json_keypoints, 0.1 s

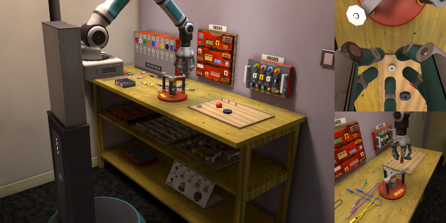R 623 30 195, 0 1 -100, 68 -73 -1, 38, tips 0 -27 147, 25 -9 146, 16 22 146, -16 22 146, -26 -8 147. Base. Camera -574 -1649 704, 51 79 -35, 84 -54 1
{"arm": {"points": [623.3, 29.2, 314.6, 603.7, 51.5, 194.8, 642.8, 9.2, 194.4], "thumb": [0.0, -26.6, 146.8], "index": [25.3, -8.6, 146.2], "middle": [16.1, 21.8, 146.2], "ring": [-15.7, 21.6, 146.1], "little": [-25.9, -8.1, 146.7]}, "base": [0.0, 0.0, 0.000]}

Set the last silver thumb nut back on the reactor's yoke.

{"arm": {"points": [631.4, -21.6, 302.4, 605.6, -9.4, 182.4, 657.1, -34.7, 182.5], "thumb": [0.0, -26.7, 146.8], "index": [25.3, -8.7, 146.2], "middle": [16.1, 21.5, 146.2], "ring": [-15.7, 21.5, 146.1], "little": [-25.7, -8.2, 146.8]}, "base": [0.0, 0.1, 0.000]}
